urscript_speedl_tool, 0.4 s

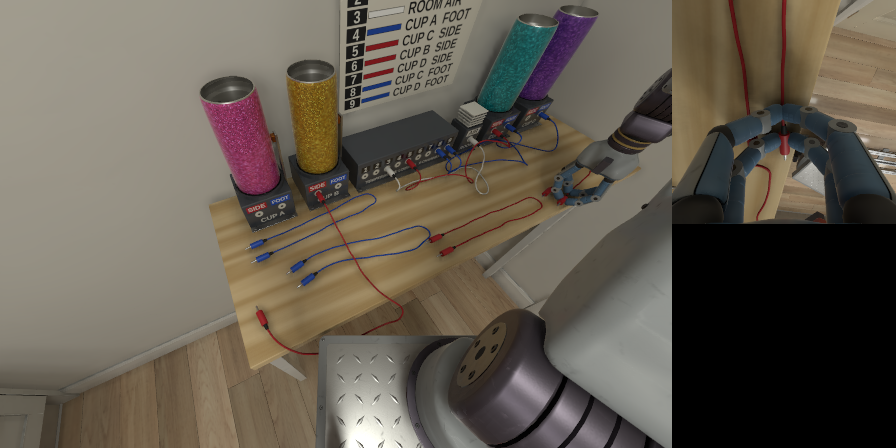R 590 480 431, 0 100 0, 63 0 -78, 0, tips 18 -6 143, 18 4 142, -18 11 145, -18 -11 145. Base. Head 0 55. Camera 493, 0 82 58, 100 0 0

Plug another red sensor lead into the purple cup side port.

speedl(in_tool([0.023, -0.031, -0.076, -0.01, 0.02, -0.72]), a=5)
rq_move(255)
set_thumb([0.000, 0.000, 0.000])
set_index([0.000, -0.003, -0.002])
set_middle([0.000, -0.003, -0.002])
set_ring([0.000, 0.003, -0.001])
set_base([0.000, 0.000, 0.000])
set_head([0.00, 0.00])
